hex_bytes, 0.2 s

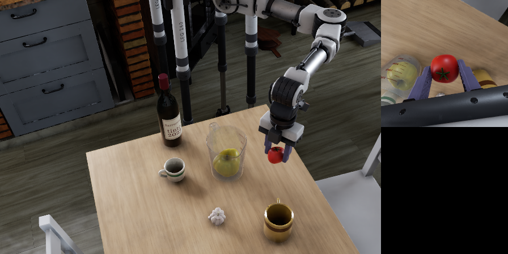R 173 1004 839, -6 100 -7, 80 1 -60, 47. Camera 1134, -5 72 69, 100 7 0

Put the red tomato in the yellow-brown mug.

6179527CF7F87C674A980
